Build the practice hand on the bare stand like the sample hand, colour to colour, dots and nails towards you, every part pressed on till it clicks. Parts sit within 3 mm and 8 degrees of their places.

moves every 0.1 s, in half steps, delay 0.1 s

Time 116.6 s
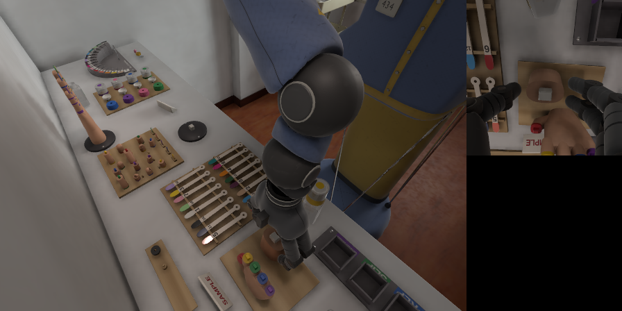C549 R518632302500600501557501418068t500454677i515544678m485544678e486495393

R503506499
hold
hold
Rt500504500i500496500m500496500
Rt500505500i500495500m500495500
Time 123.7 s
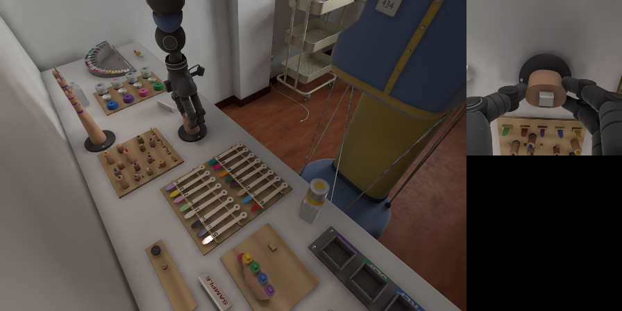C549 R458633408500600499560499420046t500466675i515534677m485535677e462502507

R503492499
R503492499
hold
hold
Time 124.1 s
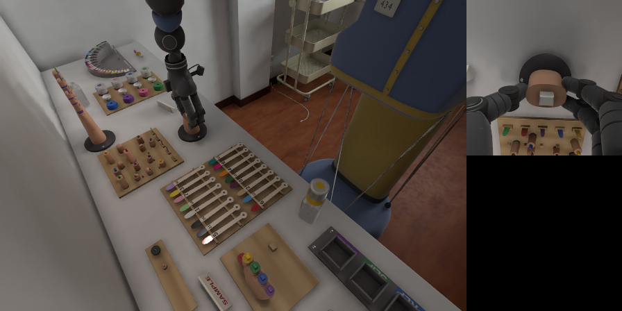C549 R458632408500600499560499420046t500466675i515534677m485535678e462501507

R503496499t500518495i500485497m500485497
Rt500500499i500499500m500499500
Rt500499500i500501500m500501500
R502496501t500498500i500502500m500502500
R502484501t500497500i500503500m500503500
R503468499t500495500i500505500m500504500
R503452499t500495501i500505500m500504500e509478508
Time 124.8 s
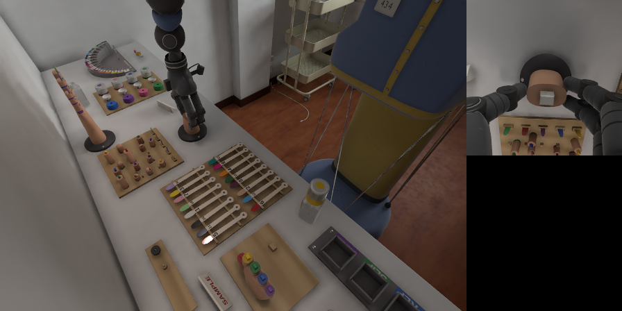C549 R458631408500600499560499420053t500462676i515538678m485539678e462501508

R504442498i500503500m500502500e511470504
R507436488t500498501
R514434471500498500500t500504500i500496500m500496500
R524448442503484499500t500507500i500494500m500493500
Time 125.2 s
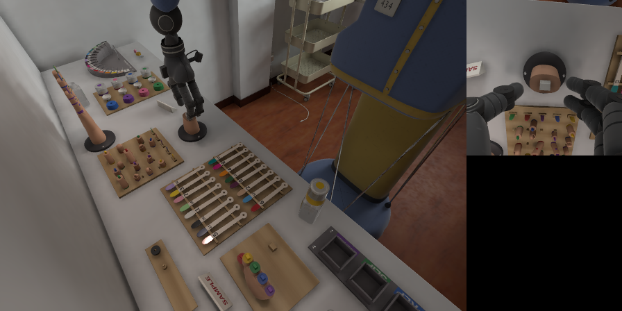C549 R458619407499600498560499420062t500457677i515542678m485542678e465494509

R533460415503470499500t500509498i500493499m500493499e492466414
R539476400500464500500t500502500i500498500m500497500e492470403
R540482399500464500500t500504500i500496500m500495500e492478405
R542486400500464500500t500503501i500496501e495484400
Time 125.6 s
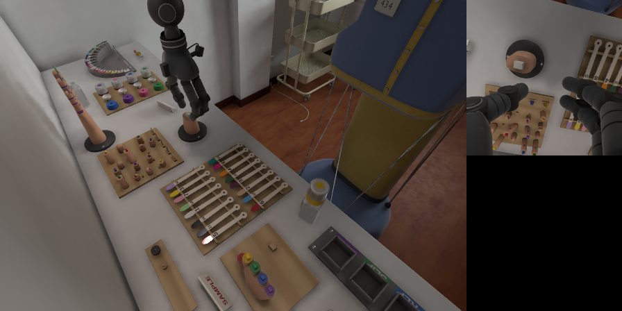C549 R464611391500600499574500433048t500465676i515536677m485535678e464487493

R540488399500462500500m500496500e498486400
R540490399498462499500t500508498i500493499m500493499e503488400
R543492398498462499500t500520494i500485496m500484496
R541494397500464500500t500499500i500499500m500501500
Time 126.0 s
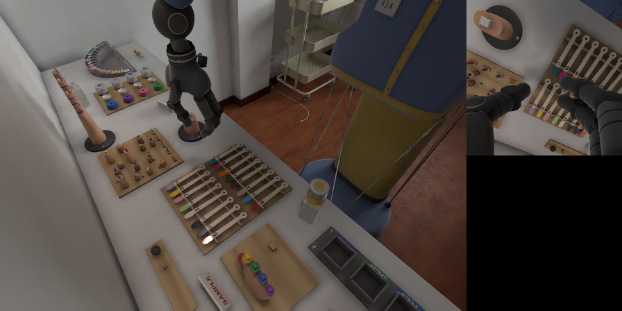C549 R473609369500600500590500456039t500469676i515531678m485530678e465482470

R540494399500464500500i500504501e513496399
R542496400497464501500t500489503i500507502e518494402
R542496400497464501500e521496404
R540498399499464502500e525500401
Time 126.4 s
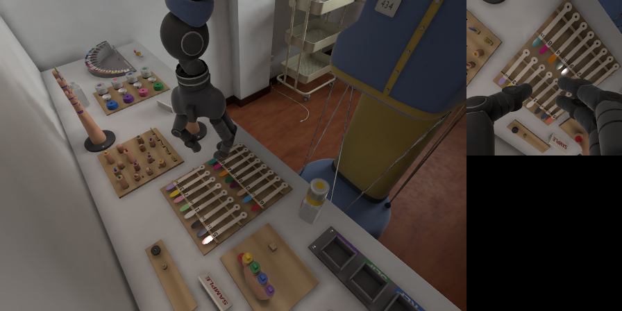C549 R482608346500600500598500483037t500470676i515529678m485530677e468480446

R541500397500462500500e529502401
R540500399498462499500e533504403
R540502399497464501500e535506404
R539504400499464502500e539508405
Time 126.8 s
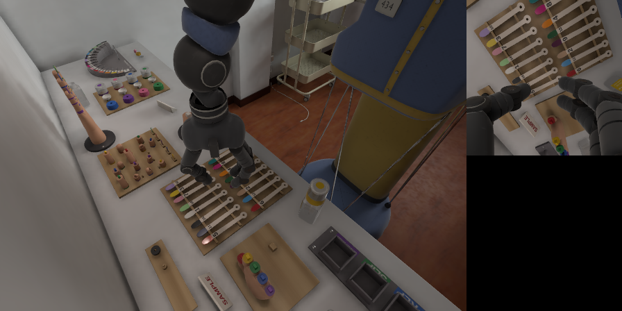C549 R491608324501600500599499511039t500469676i515530678m485531678e476479424

R542504400499462502500e545510403
R542506400497464501500e549510408
R541508401497464501500
R536510410497466501500
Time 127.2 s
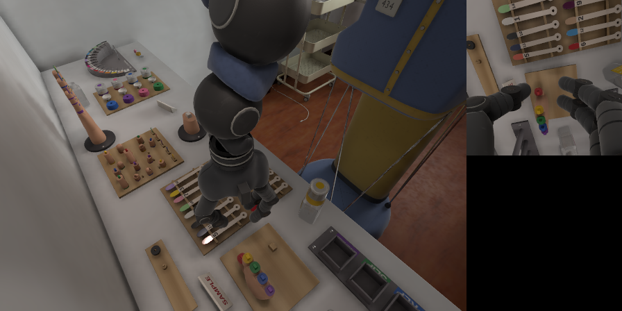C549 R499610302500600500592500538039t500469676i515530678m485531678e486480402

R532512417497470501500
R522514441499484502500
R516514465
R508508486
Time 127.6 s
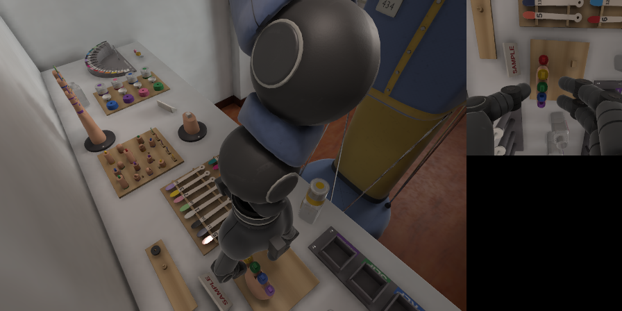C549 R506613285500600500582500557039t500469676i515530678m485531678e497484386

R504502498
hold
hold
R503508499
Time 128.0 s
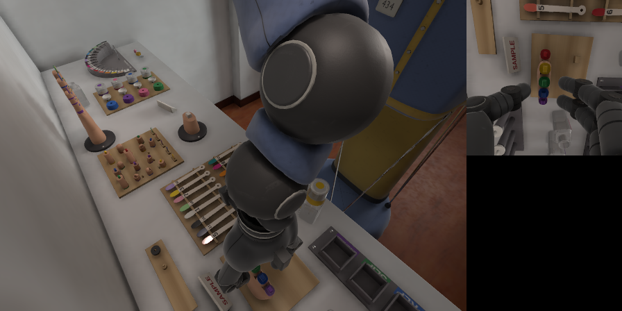C549 R507614283500600500583500557039t500469676i515530678m485531678e498485385

R504522498499498502500
R503536499
R502542501e498526487
R502546501
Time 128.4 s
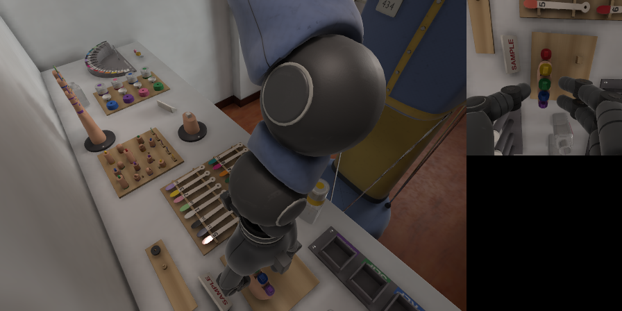C549 R507619282499600500582501557039t500469676i515530678m485531678e497488384

R503542499
R503532499
R503518499
R503506502
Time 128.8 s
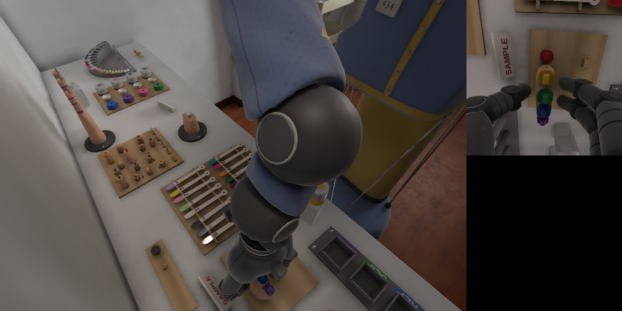C549 R507628282499600500582501557039t500469676i515530678m485531678e496493381

hold
hold
Rt500503500i500496500m500497500
Rt500504500i500495500m500496500
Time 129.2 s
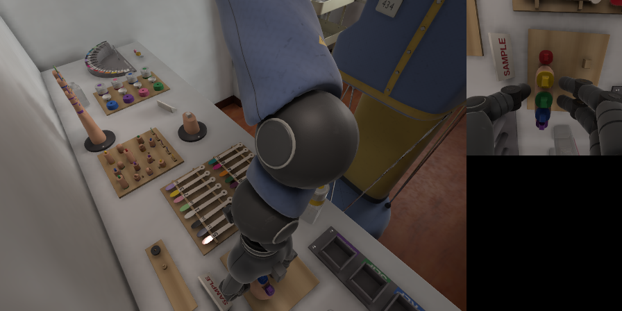C549 R507629283499600499582501557039t500469676i515530678m485531678e496494381

Rt500504500i500495500
R503498499t500504500i500495500m500496500
Rt500504500i500495500m500496500
Rt500504500i500495500m500496500
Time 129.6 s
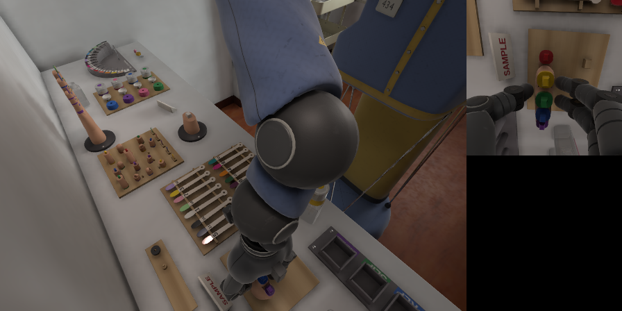C549 R507629282499600499582501557030t500473676i515525678m485526678e496494381

Rt500504500i500495500m500496500
Rt500499501i500499500m500496501
Rm500496500
Rt500512496i500490497m500493498
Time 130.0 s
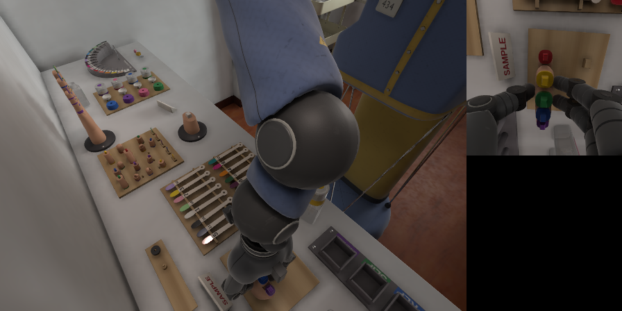C549 R507629282499600499582501557024t500476677i515521679m485522678e496494381

Rt500525489i500481492m500485493
Rt500534483i500474489m500477490
R503496499t500532484
R503486499i500474489m500477490
